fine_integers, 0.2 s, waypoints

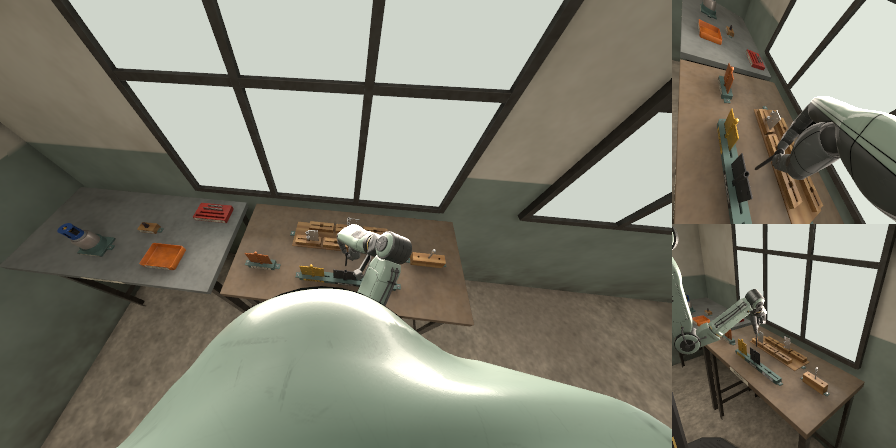R 449 -123 1078, 7 4 -100, 88 46 8, 1, tips 20 41 148, 21 69 150, 8 53 76, -13 51 67. Base. Camera 100 -14 1795, 55 -11 -83, -19 -98 0
44947,-12256,107806,16084,26494,1098,125,1971,4071,14848,2149,6907,15034,833,5306,7612,-1350,5122,6743,0,0,0

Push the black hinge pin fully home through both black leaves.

44948,-12277,107816,16096,26491,1108,0,2029,4767,14684,2241,6176,14816,829,5256,7647,-1347,5105,6769,-20,0,5
